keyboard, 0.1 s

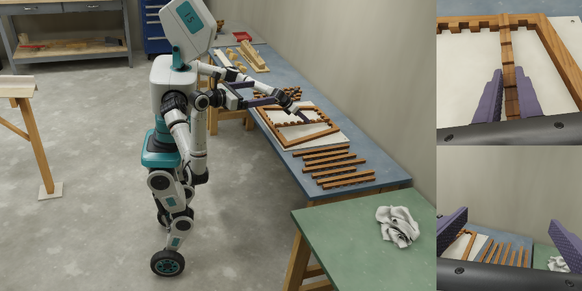R 186 637 1243, 89 7 46, 46 1 -89, 128. L 546 1086 1788, 74 66 12, 28 -14 -95, 19. Base. Camera 1130, 2 58 81, 100 -4 0

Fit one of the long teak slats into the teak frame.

L> d2 x19
